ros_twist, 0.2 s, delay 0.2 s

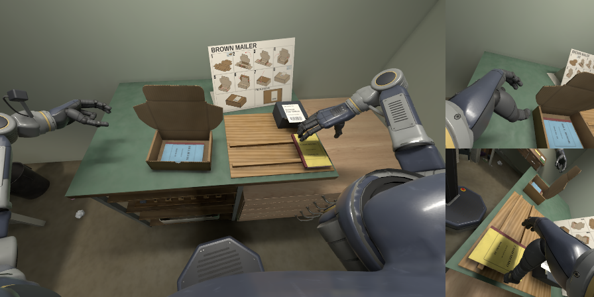R 398 -469 932, 0 0 -100, 17 98 0, 96, tips 15 -21 118, 21 114 119, 4 115 120, -13 115 116, -28 113 96. L 621 274 1012, 2 -82 -57, -100 -3 0, 58, tips 15 -10 124, 24 -83 125, 6 -83 125, -10 -40 66, -22 -39 60. Base. Head -14 54. Camera 104 -18 1419, 56 -14 -81, -25 -97 0

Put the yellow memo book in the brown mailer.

right_twist: {linear: {x: 0.002, y: -0.004, z: -0.144}, angular: {x: 0.00, y: 0.00, z: 0.00}}
right_gripper: {position: 0.096}
right_thumb: {thumb_x: 0.000, thumb_y: 0.000, thumb_z: 0.000}
right_index: {index_x: 0.000, index_y: 0.000, index_z: 0.000}
right_middle: {middle_x: 0.000, middle_y: 0.000, middle_z: 0.000}
right_ring: {ring_x: 0.000, ring_y: 0.000, ring_z: 0.000}
right_little: {little_x: 0.000, little_y: 0.000, little_z: 0.000}
left_twist: {linear: {x: 0.000, y: 0.000, z: 0.000}, angular: {x: 0.00, y: 0.00, z: 0.00}}
left_gripper: {position: 0.057}
left_thumb: {thumb_x: 0.000, thumb_y: 0.000, thumb_z: 0.000}
left_index: {index_x: 0.000, index_y: 0.000, index_z: 0.000}
left_middle: {middle_x: 0.000, middle_y: 0.000, middle_z: 0.000}
left_ring: {ring_x: 0.000, ring_y: 0.000, ring_z: 0.000}
left_little: {little_x: 0.000, little_y: 0.000, little_z: 0.000}
cmd_vel: {linear: {x: 0.000, y: 0.000}, angular: {z: 0.00}}
head: {pan: 0.00, tilt: 0.00}
